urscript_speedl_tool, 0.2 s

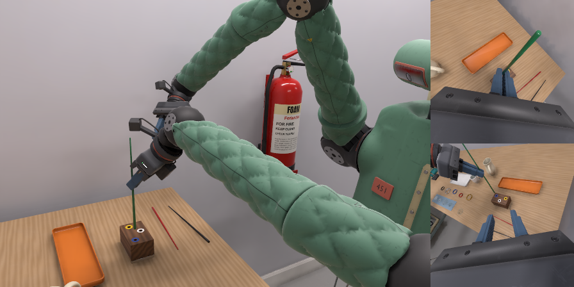R -146 328 998, -26 62 -74, -89 14 43, 35. L -181 367 763, -60 76 26, 38 -1 92, 4. Camera 579, 1 32 95, 100 -3 0

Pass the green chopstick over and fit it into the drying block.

speedl(in_tool([0.000, 0.000, -0.001, 0.00, 0.00, 0.00]), a=5) # right
rq_move(173) # right
speedl(in_tool([-0.030, -0.003, 0.032, 0.03, -0.02, 0.05]), a=5) # left
rq_move(254) # left
